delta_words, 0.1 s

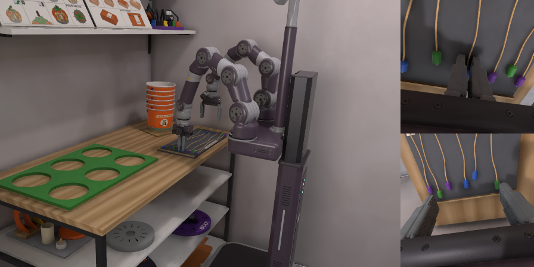R 88 519 2070, 1 100 -1, -91 1 41, 94. L -58 607 1750, -1 100 0, 91 1 -41, 10. Base. Camera 628, 2 29 96, 100 -6 0

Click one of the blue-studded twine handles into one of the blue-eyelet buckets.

R left 3 down 4 near 13 cw 1 L right 0 close 10 B500500500
